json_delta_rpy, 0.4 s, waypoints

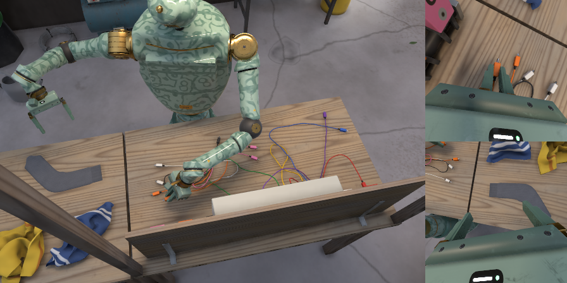R 341 -491 263, 42 30 -86, 58 -82 0, 110. L 555 -38 61, 27 -52 -81, -89 -45 -1, 13. Base. Camera 988 181 1320, -49 -4 -87, -6 100 -1

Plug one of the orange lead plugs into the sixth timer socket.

{"right": {"position": {"x": -0.2, "y": 0.1, "z": 0.1}}, "left": {"position": {"x": -16.9, "y": 91.0, "z": 127.3}, "rotation": {"roll": -0.5, "pitch": 0.6, "yaw": 27.7}, "grip": 0.00}, "base": {"forward": -0.1, "left": 0.0, "turn_left": 0.0}}
